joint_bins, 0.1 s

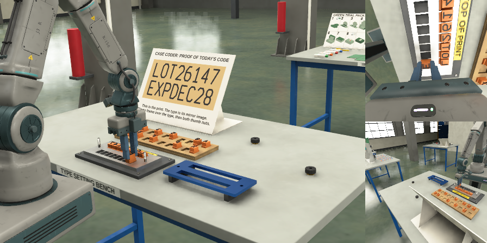R joints -5 21 -17 134 13 26 79, 407 -63 50, 0 -1 -100, 98 -20 0, 21. Torso joints 540. Base. Camera -609 -857 535, 82 49 -29, 50 -86 -5

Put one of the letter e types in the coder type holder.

129 130 129 128 129 126 127 0 128 128 128 128
